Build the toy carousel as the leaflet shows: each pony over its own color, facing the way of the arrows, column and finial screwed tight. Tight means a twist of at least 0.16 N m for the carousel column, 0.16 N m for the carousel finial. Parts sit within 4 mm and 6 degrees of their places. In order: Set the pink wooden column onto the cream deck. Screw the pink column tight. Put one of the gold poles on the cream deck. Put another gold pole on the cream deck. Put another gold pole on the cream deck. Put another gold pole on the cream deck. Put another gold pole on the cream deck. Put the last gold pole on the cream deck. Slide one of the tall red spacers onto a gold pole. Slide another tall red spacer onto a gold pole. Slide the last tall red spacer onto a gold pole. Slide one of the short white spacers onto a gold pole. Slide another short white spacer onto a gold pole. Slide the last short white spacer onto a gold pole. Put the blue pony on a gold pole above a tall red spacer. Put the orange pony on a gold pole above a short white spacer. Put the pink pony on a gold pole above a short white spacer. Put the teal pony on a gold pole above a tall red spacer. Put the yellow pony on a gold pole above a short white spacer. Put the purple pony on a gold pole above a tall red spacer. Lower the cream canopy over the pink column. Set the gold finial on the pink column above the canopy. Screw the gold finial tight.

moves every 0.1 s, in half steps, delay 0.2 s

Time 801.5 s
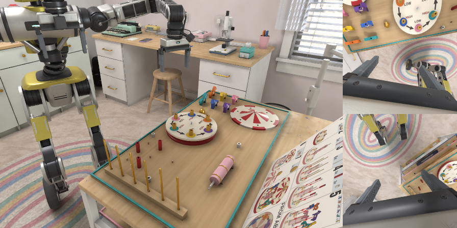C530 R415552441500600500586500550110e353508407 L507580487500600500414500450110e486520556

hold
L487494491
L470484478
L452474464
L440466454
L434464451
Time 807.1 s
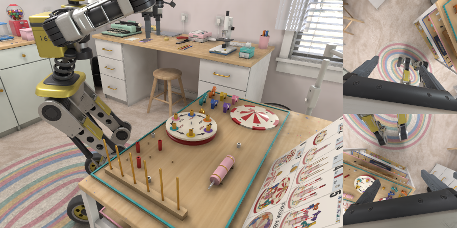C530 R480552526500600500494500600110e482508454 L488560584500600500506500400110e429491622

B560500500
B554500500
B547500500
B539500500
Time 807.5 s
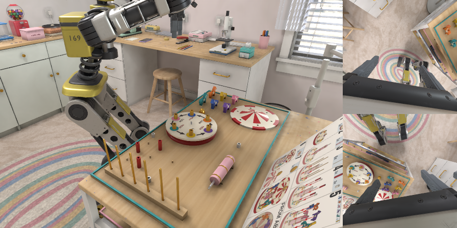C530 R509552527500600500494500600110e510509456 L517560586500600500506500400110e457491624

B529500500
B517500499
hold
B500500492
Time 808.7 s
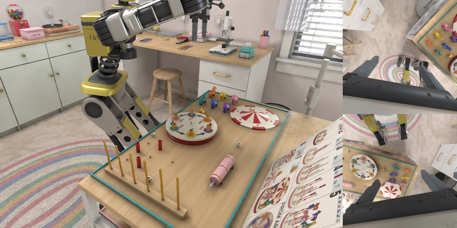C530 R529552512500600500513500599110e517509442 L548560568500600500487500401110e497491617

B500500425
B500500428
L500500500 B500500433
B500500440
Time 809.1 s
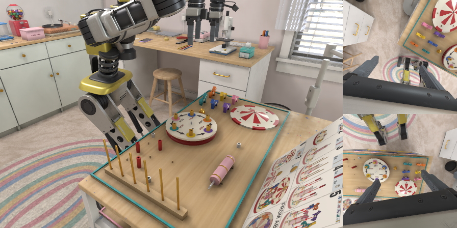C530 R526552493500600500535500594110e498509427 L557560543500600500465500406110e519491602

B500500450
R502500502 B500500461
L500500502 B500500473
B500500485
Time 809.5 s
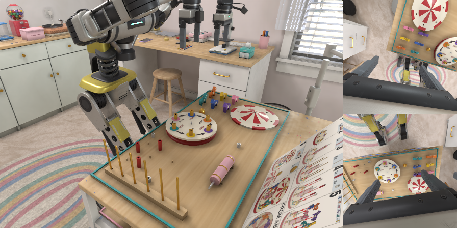C530 R521552478500600500552500586110e481509418 L561560521500600500448500414110e534490587

L499500504
hold
hold
hold
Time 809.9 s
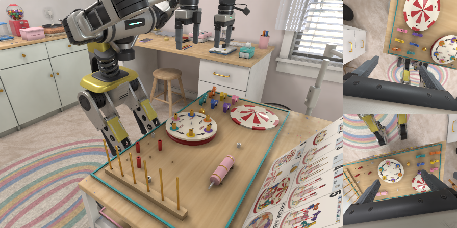C530 R519552474500600500556500583110e476509417 L561560515500600500444500417110e537491582

hold
R500504500 L500504500
R500514500e500514500 L500514500e500514500
R500530500e500530500 L500530500e500532500
R500542500e500542500 L500542500e500542500
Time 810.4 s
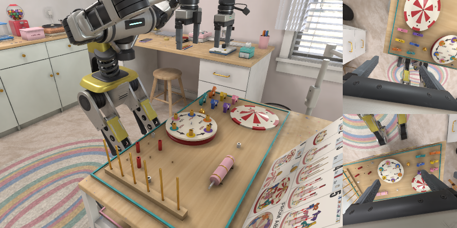C530 R519552474500600500556500583110e477509417 L561561516500600500444500417110e537491582

R500552500e500548498 L500552500e502544498
R500550500e500546498 L500550500e502544498
R500542500e500542500 L500544500e500542500
R500540500e500542500 L500540500e500542500
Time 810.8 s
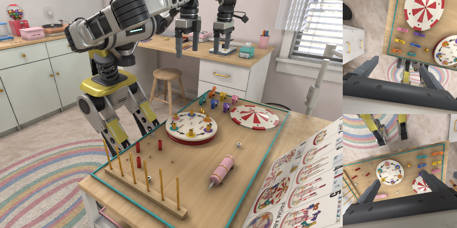C530 R519561474500600500556500583110e477517416 L561569516500600500444500417110e537499582

R500542500e500542500 L500540500e500542500
R500542500e500540500 L502540500e500542500
R500540500e500540500 L500542500e500540500
R500538500e500540500 L500540500e500540500
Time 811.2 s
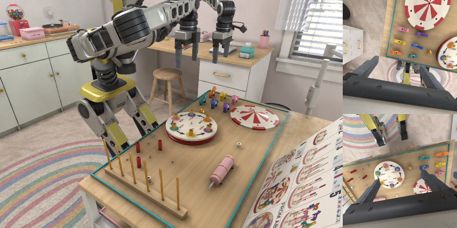C530 R519571474500600500556500583110e477527416 L561579516500600500444500417110e538508582

R500530500e500536502 L500530500e498538502
R500516500e498522502 L500514500e496526501
hold
hold
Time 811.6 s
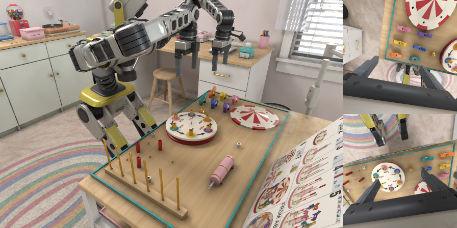C530 R519579474500600500556500583110e477535416 L561587516500600500444500417110e537517582

hold
hold
R504508478504510501460
R508518457508520500460
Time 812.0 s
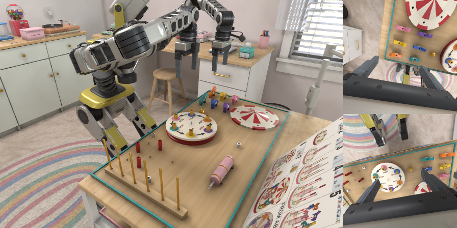C530 R519579474500600500556500583110e476536417 L561587516500600500444500417110e537518582

R513524441512528500460
R515526434512532500476
R516528430515532499500
R516528430515532499500
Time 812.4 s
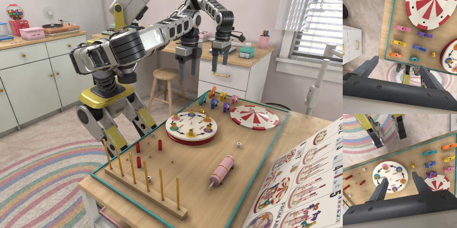C530 R521582466500600506566496575058e473540410 L561588516500600500444500417110e537518582

R516526430512534500500
R518526430512534500500
R518526428514532501500
R516528428514532501500
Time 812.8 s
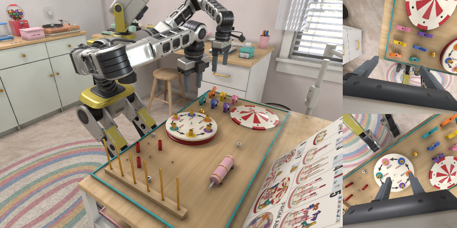C530 R524588451503599516583489555046e464546401 L561588516500600500444500417110e537518582

R516528430513534498500
R518526430513534498500
R518526430512534500500
R518526430514532501500
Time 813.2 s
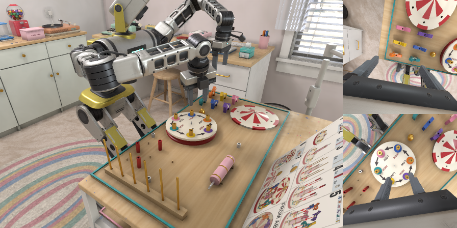C530 R528594435508597525594484531046e457553395 L561588516500600500444500417110e537518582

R518526428515532499500
R518526428513534498500e483512493
R518526428512534500500 Le500500500
R518524428512534500500
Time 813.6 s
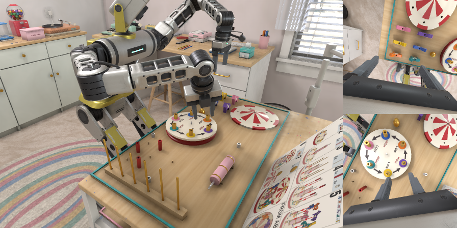C530 R532600420515594532598483505046e453558393 L561588516500600500444500417110e537518582

R518526428513532498500
R518530428513532498500
R518526428512534500500
R518524428514534501500
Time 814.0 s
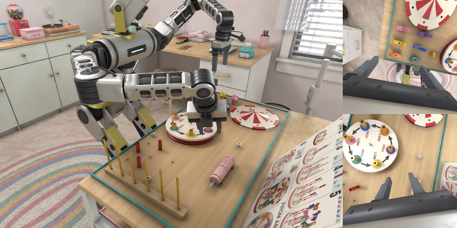C530 R536606404524590536596484478046e452560392 L561588516500600500444500417110e537518582

R518524430513532498500
R517524436511530498500
R513518452508522500500
R508510469504514501500
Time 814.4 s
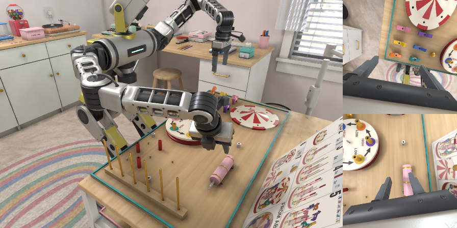C530 R540611388533586538588487453046e455565394 L561588516500600500444500417110e537518582

R505504485502508500500
R501502494
hold
hold
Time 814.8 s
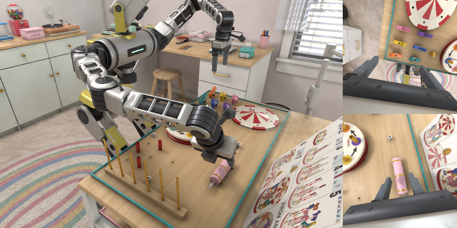C530 R542614380538584538581490442046e459566396 L561588516500600500444500417110e537518582

hold
R502518502500498500500
R501536504
R502546502
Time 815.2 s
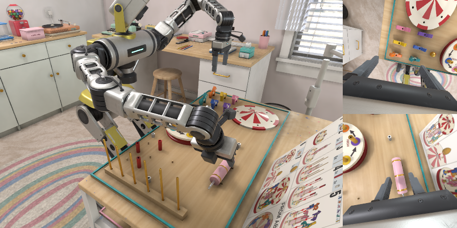C530 R542614380538584538581490442046e459566396 L561588516500600500444500417110e537518582

R500546500
R500536500
R498524500
R500512500
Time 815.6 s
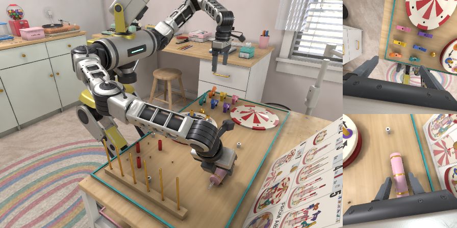C530 R542624381537584538582490443046e460571397 L561588516500600500444500417110e537518582

hold
hold
R500500500500500500479
hold
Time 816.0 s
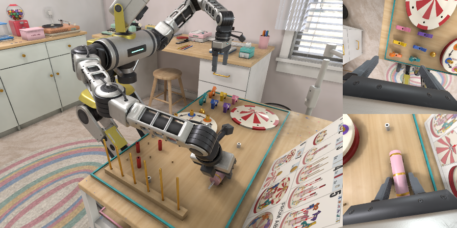C530 R542626381538584538582490443046e460572397 L561588516500600500444500417110e537518582

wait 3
R500500500500500500492
hold
hold
R500472500
R498444502498500500500
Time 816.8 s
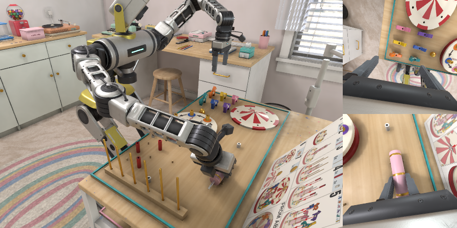C530 R542626381538584538582490443031e460572397 L561588516500600500444500417110e537518582

R497420506494498499500
R493416513489494502500
R490440529481490504500
R486472540471486504500
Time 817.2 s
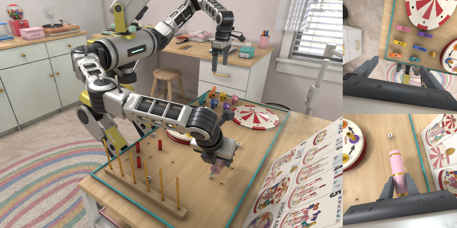C530 R542614382537586536582488444031e458567395 L561588516500600500444500417110e537518582

R485488544467484504500
R485488546466484506500
R485488546466484506500
R485488546466484506500
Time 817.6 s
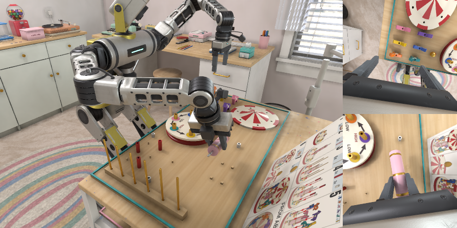C530 R539607390532593520588479457031e451560392 L561588516500600500444500417110e537518582

R485488544466484506500
R485488544466484506500
R485488546466484506500
R487486546466484506500
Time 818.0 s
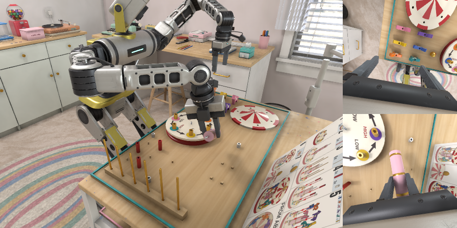C530 R535605400527596498593474474031e449554392 L561588516500600500444500417110e537518582

R487486544466484506500
R485486544466484506500
R487484546466484506500
R487484546466484506500
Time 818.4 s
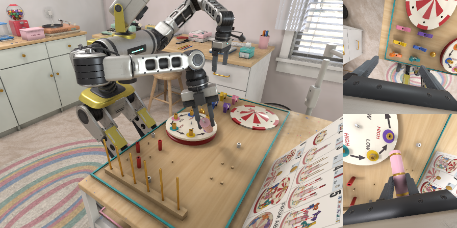C530 R532602410525594476596473493031e452548394 L561588516500600500444500417110e537518582

R487484544464486505500
R487486544464486505500
R489484547466484506500
R487482546466484508500
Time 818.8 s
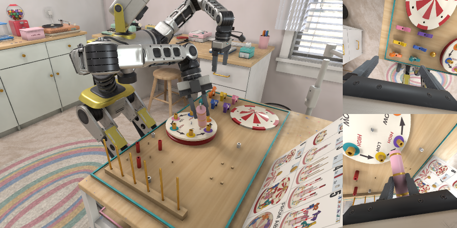C530 R529598420525585455597477511031e459542399 L561588516500600500444500417110e537518582

R487482546466484506500
R489482547466484506500e543466553
R489482549466484506500e542452567
R489484549466486506500e537442581
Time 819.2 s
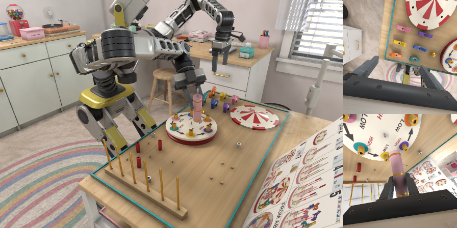C530 R527595430529572437595486528031e468537407 L561588516500600500444500417110e537518582

R490494543469488504500e533452582
R491506535475488505500e528466575
R496516520485492503500e521482551
R498522508e515496529
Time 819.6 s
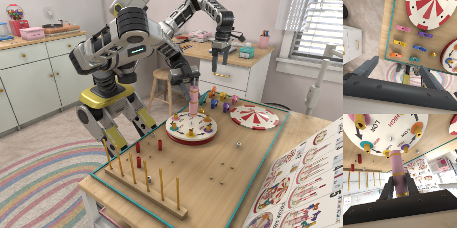C530 R524592440534556425592498540031e476526424 L561588516500600500444500417110e537518582

R500518502500500500500e508502512
R500510502
hold
hold
